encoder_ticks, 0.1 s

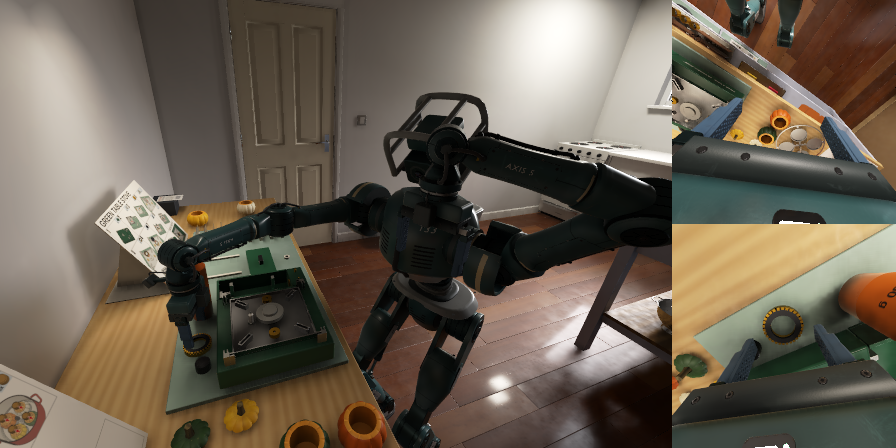R joints 93 15 -87 31 -92 95 53, 646 -221 69, 0 0 -100, -59 -80 0, 80. L joints 155 41 -111 106 142 -102 62, 309 171 327, 0 0 -100, 0 100 0, 110. Torso joints 314. Base. Camera 777 419 618, -62 -67 -42, -74 67 2
3104,2215,1060,2404,1004,3124,2652,80,3813,2520,790,3260,3662,890,2749,110,314,0,0,2048

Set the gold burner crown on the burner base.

3087,2213,1055,2402,998,3104,2663,80,3813,2521,790,3260,3662,890,2749,110,314,0,0,2048
